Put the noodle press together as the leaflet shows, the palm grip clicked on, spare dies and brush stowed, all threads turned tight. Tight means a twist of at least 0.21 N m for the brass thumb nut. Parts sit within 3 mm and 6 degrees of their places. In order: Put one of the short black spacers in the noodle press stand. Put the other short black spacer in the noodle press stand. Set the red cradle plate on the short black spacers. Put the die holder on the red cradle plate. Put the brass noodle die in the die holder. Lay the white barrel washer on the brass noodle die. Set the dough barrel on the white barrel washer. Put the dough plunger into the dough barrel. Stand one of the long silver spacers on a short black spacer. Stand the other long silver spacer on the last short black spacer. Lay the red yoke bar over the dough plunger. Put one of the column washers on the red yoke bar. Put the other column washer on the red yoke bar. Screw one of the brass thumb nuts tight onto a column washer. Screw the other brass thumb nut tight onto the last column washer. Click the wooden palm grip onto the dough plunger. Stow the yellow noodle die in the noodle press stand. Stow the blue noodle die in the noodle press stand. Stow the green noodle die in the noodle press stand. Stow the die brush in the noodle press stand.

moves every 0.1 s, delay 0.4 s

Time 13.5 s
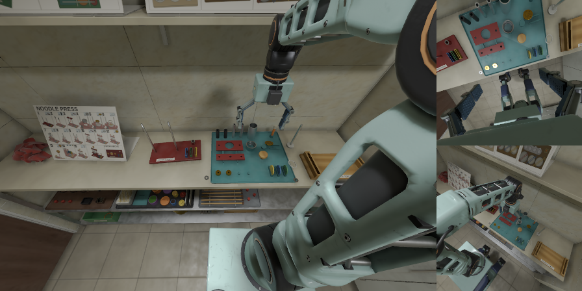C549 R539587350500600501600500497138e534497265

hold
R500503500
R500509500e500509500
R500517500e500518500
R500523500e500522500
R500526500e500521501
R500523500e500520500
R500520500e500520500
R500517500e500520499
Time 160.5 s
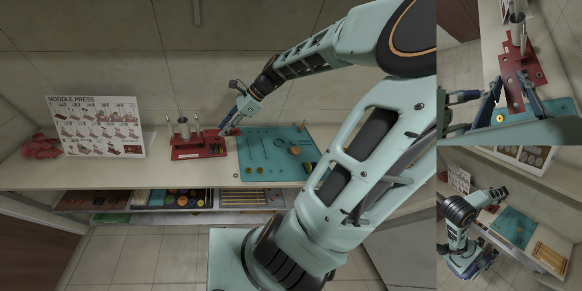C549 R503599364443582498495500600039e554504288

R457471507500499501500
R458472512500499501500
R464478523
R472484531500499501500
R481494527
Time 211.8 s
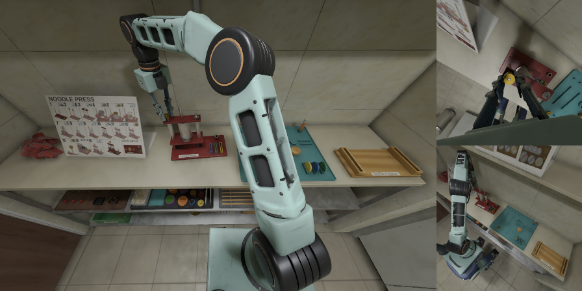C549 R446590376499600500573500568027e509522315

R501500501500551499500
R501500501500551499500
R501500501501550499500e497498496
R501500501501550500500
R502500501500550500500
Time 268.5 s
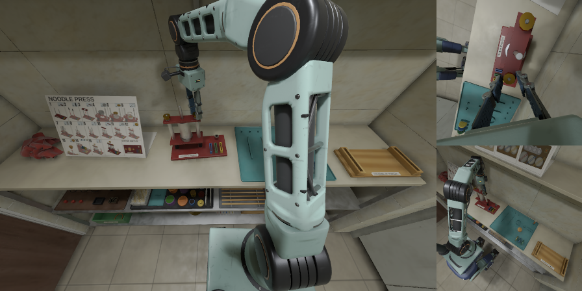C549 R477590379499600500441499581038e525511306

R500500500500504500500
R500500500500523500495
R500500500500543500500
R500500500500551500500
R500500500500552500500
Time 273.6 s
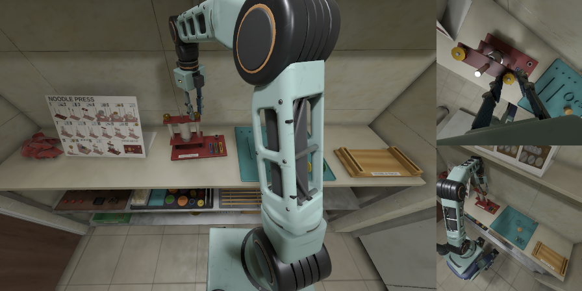C549 R477591379500600501558500581038e519510303

R500500500500500500482
hold
hold
hold
hold
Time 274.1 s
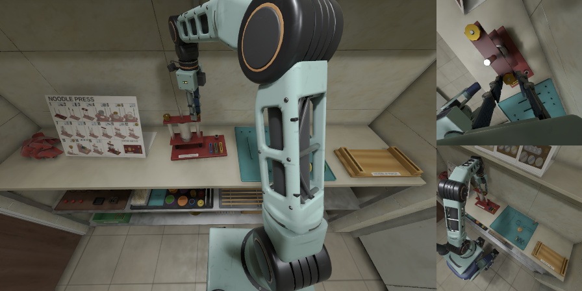C549 R477591379500600501526499597037e521510304

hold
R500500501500503500500
R500500501500516500500
R500500501500529500500
R500500501500536500500
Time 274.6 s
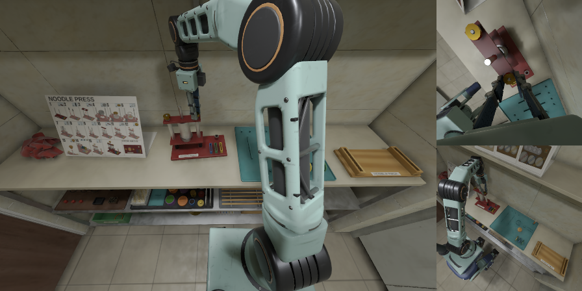C549 R477591379500600500526500597028e521510304

R500500501500536500500
R500500501500530500500
R500500501500523500500
R500500501500520500500
R501500501501520500500
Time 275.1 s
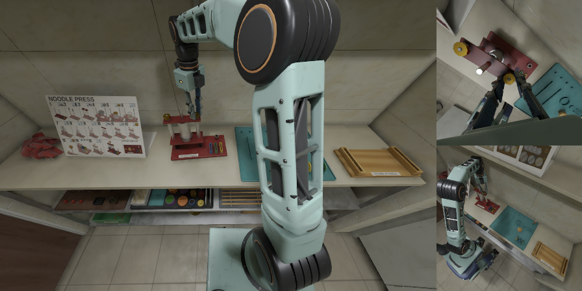C549 R477591379500600500564500577028e519510303

R501500501501520500500
R501500501500520500500
R501500501500520500500
R501500501500520500500
R501500500500520500490
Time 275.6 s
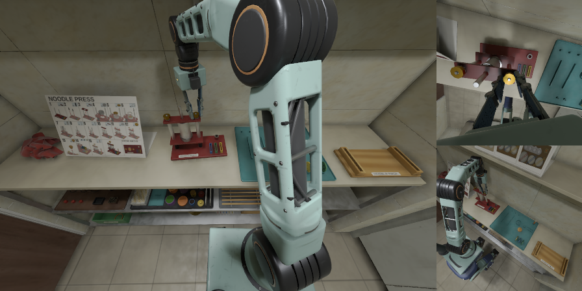C549 R477591379499600501590500544028e517510302

R501500500500519500500
R501500500500520500500
R501500500500520499500
R501500500500520499500
R501500500500520500500
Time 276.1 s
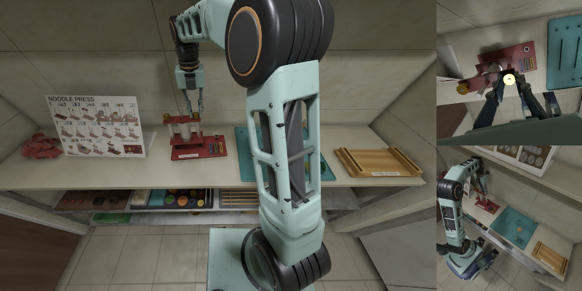C549 R477591379499600501600501508027e516510301

R501500500500520500500
R501500500500520500500
R501500501500520500500
R501500501500521499500
R501500500500522499500
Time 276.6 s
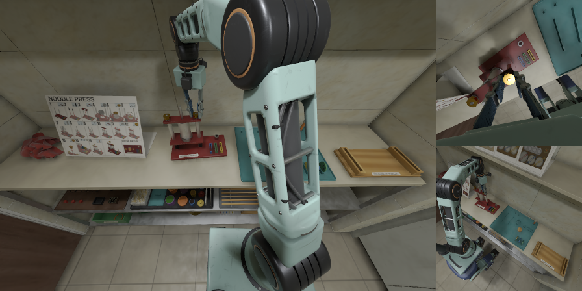C549 R477591379499600500595501468027e514510300

R501500500500521500500
R500500499501521500500
R500499500500521500500
R500499500500520500500
R500499500500519500500
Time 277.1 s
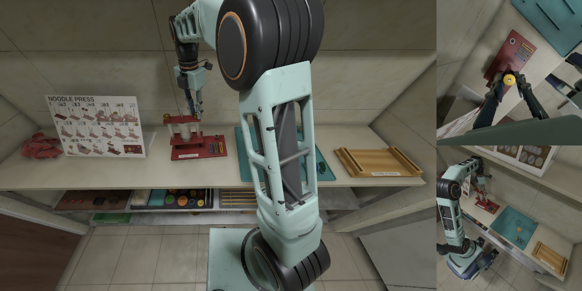C549 R477591379500600500577501436028e513510300

R500499499500520500500
R500499500500519500500
R500499500500511500500
hold
hold
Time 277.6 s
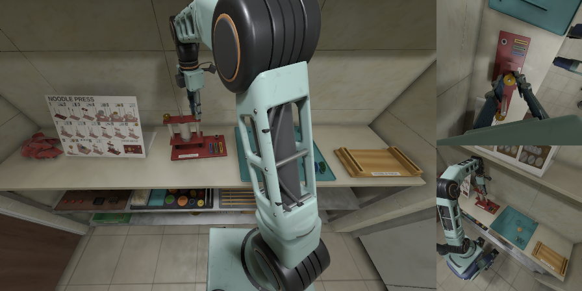C549 R477591379500600500548501412028e511510299

hold
R500500500500500500500
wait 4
R500500500500501500500
R500500500500506500500
R500500500500511500500
R500500500500514500500
R500500500500515500500
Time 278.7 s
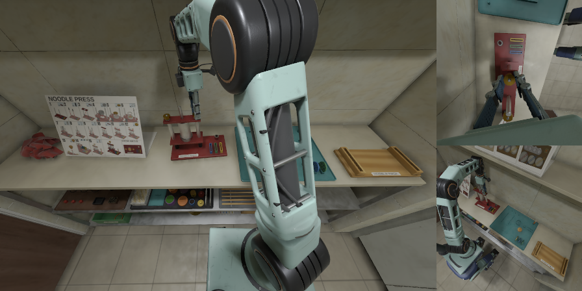C549 R477591379500600500538500408027e511510299

R500500500500511500500
hold
hold
R500500500500503500500
R500500500500504500510
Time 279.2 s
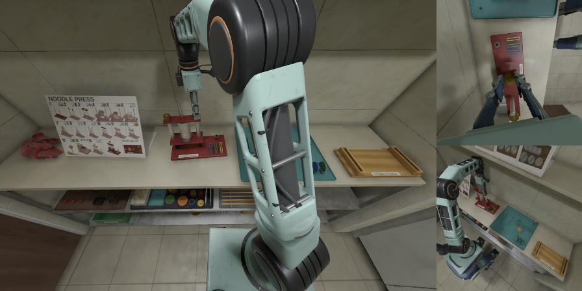C549 R477591379500600500522500402027e510510299

R499500501500503500509
hold
R500500500
R501498499500501500529
R505491499
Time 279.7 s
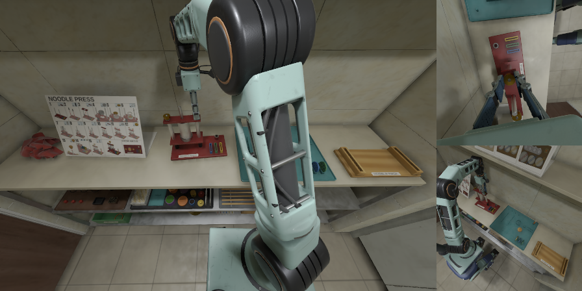C549 R477591379500600500516500401033e510510299

R511485499
R527493498500502497500
R542507497500504494500
R550515496501505494500
R552516496501505495500
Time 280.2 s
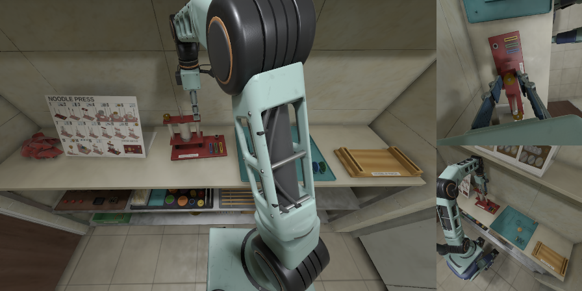C549 R477589379500600500515500401045e510510298

R552515495500504495500
R552516496500504495500
R552517496500505494500
R551516495500505493500
R551516495500505493500
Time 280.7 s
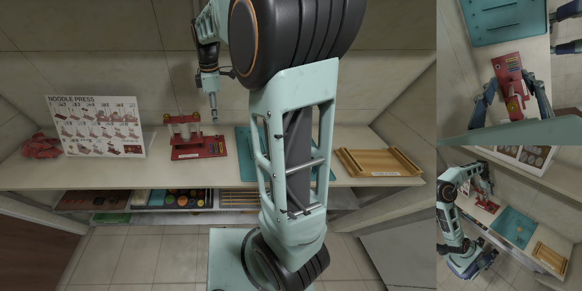C549 R499592377508600501508500400066e516506294

R553516496500506493500
R552516496500505493500
R551516496500505493500
R551516495500505494500
R551516495499505493500
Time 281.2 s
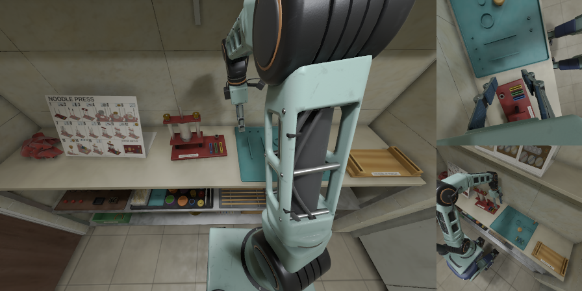C549 R531602374520598500497500400066e522504293

R552516495499506492500
R551516496500506492500
R551516496500505494500
R551517495500503496500
R548521496500503496500
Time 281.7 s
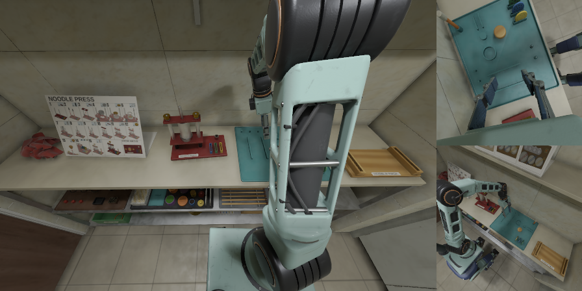C549 R557611372530595496488500401066e524506296

R543524495500503496500
R529525497
R515522497
R505512499
R501504500
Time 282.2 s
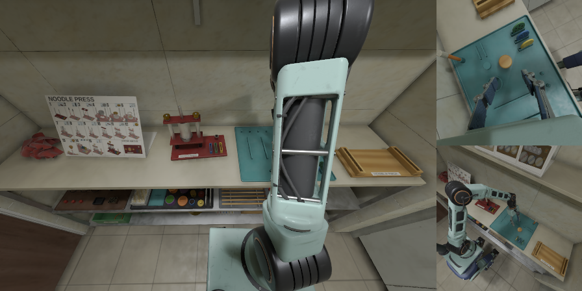C549 R588622368540591491479500402066e530512308

hold
hold
R503507501
R507515502
R509519501
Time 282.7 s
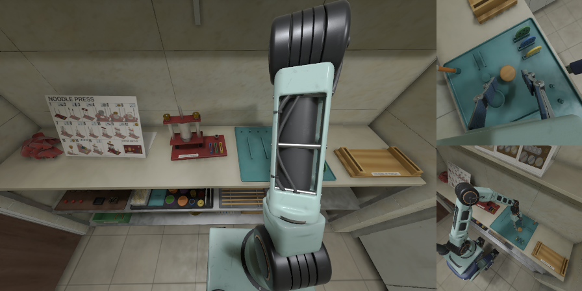C549 R594630367541591491478501402066e531515312

R508518500
R507515499
R505511499
R503506499
hold
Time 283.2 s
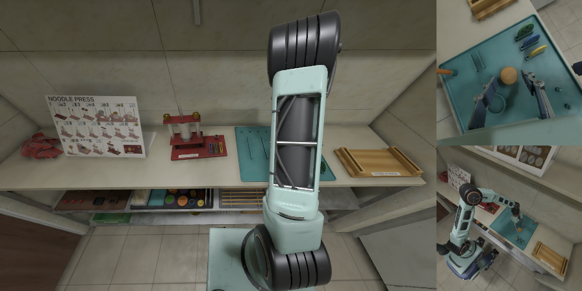C549 R598637368541591491478500402066e533518316

hold
R500500500500500499469
hold
hold
R500500500
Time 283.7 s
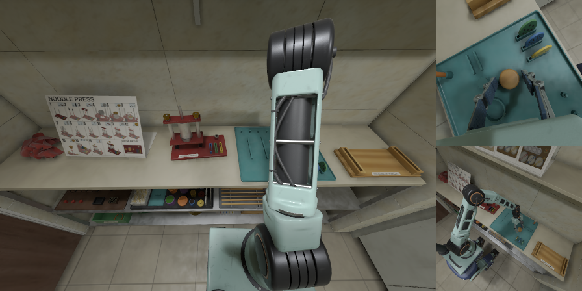C549 R599640368541591492478501402066e533520318

hold
hold
hold
hold
R499490500
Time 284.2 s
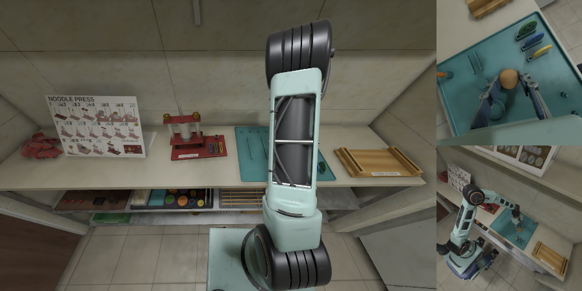C549 R599640368542590491478501402047e533520318

R495480500500499500500
R483476501500495500500
R470478502500492500500
R459478502500492500500
R455478502499492500500
R455479503499489500500
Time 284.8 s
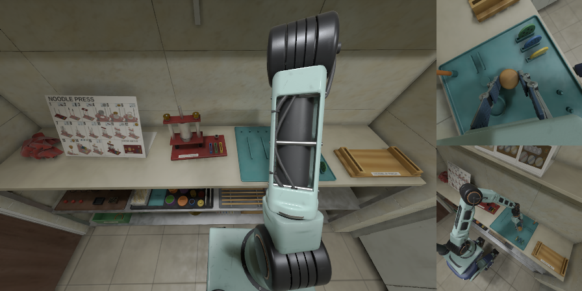C549 R597635368542591492480501402047e532518315

R455479503499485500500
R455478502500483501500
R452478503500483501500
R452478503499485500500
R451477503499485500500
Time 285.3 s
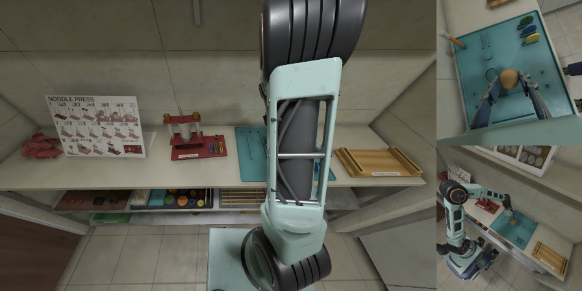C549 R572621369543590502503501400047e523507299

R451477503500486500500
R452477503500486500500
R451478503499486500500
R452478503499486501500
R451477503500486501500
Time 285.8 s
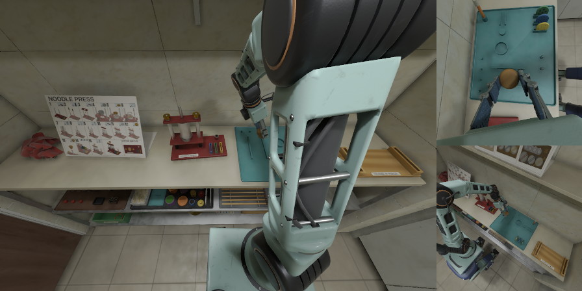C549 R545608371540590515533501406047e521502285

R450477503500486500500
R451478503500486500500
R451478503500486500500
R451477503500485500500
R451477503500485500500
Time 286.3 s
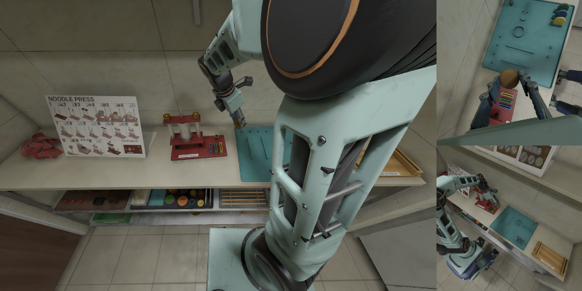C549 R517596373535590525557501418047e520500279

R452478503500484501500
R452478503500482501500
R455479503500484500500
R456479503500487500500
R455480502500490500500
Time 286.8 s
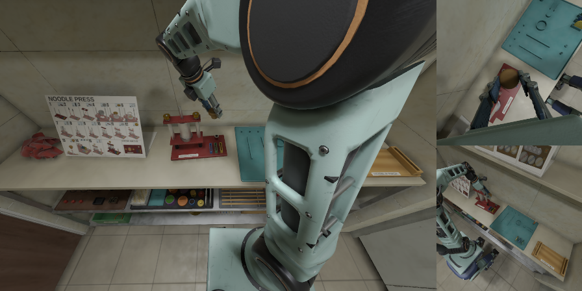C549 R490583375526590534578500438047e517501278

R457482502500491500500
R468490502500493500500
R482499501501496501500
R493502501501498501500
hold
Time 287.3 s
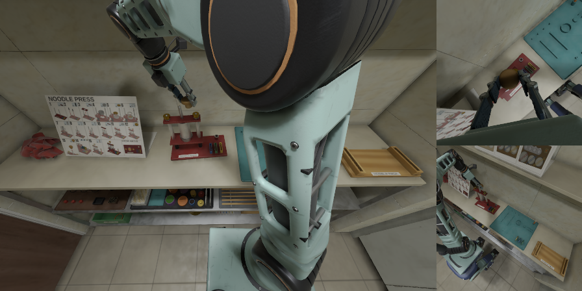C549 R465571376518591539591500458047e509503282

R500500500
hold
R500500500
R501502500500500502500
R502504499501500504500
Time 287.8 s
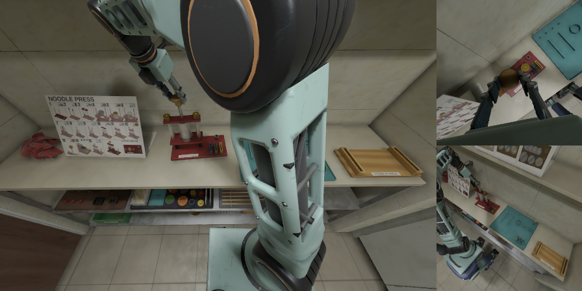C549 R460571377516590540593500462047e508504283

R501504499
R500504499501500502500
R500505500
R501505500
R500505500
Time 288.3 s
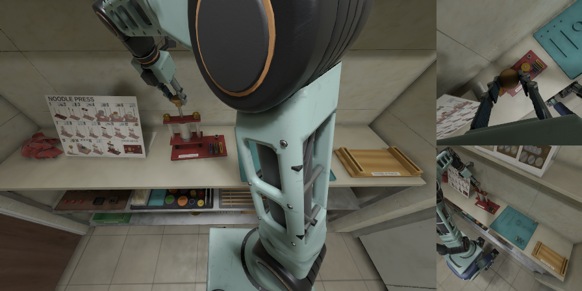C549 R461572376513590541592504462047e509503282

R500505500
R500503500
hold
hold
hold
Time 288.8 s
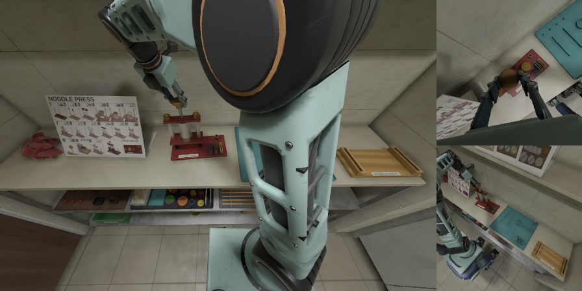C549 R461575376512590541592505462047e510503282

R500502500
R500504500
R500506500
R499506500
R500506499
R500508500
R500510500
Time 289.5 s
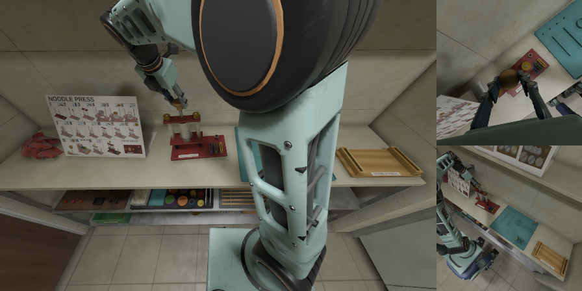C549 R461576376512590541592505462047e510503282

R500513500
R500515500
R500516500
R500501501499500499500
R500500501498500499500
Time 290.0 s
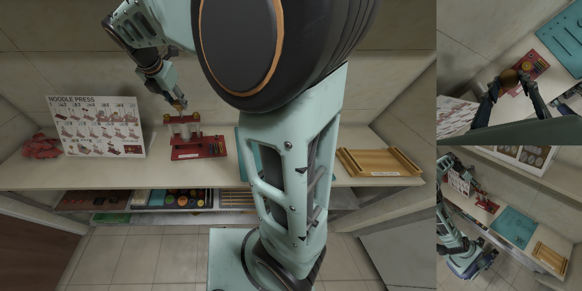C549 R461577377511590542592506462047e509503282

hold
hold
hold
hold
R501498499499500499500
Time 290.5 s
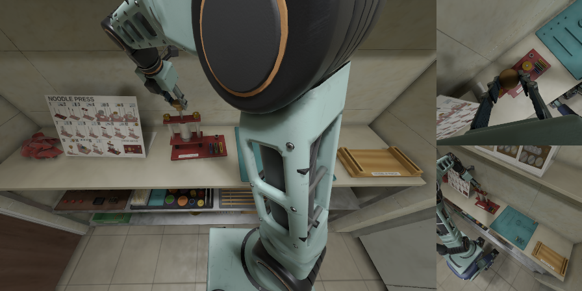C549 R461577377511590542592506462047e510503281

R501496499
R500496499
hold
hold
R501500500
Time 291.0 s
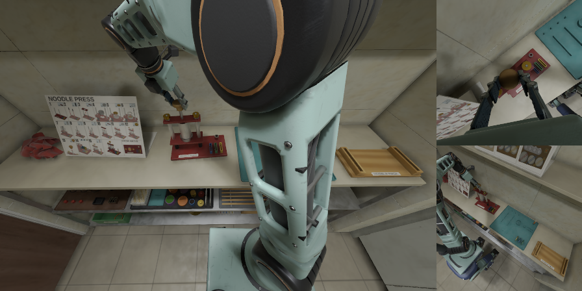C549 R461577376512590542593505462047e510503282

R501501500499500500514
hold
R500501500
hold
R499499499
R499489496
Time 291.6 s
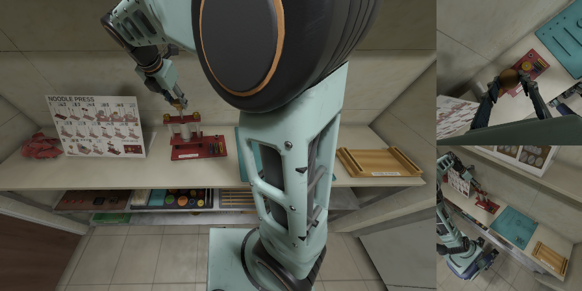C549 R461577376512590541592505462055e510503282

R500479494500500500460
R508476492499500500460
R519481493497499501460
R535495497495497501500
R547510501494496501500
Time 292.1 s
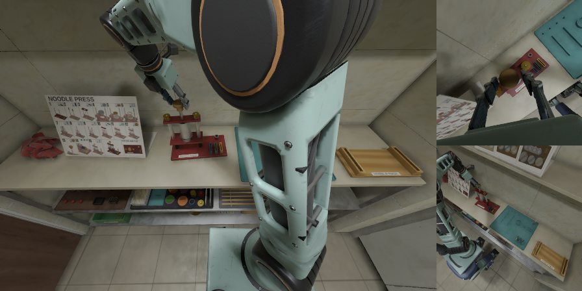C549 R461574375512590541593505462061e511503281

R551518503493496502500
R551518502493496502500
R550518501493496502500
R550518500493497501500
R550518500493497501500
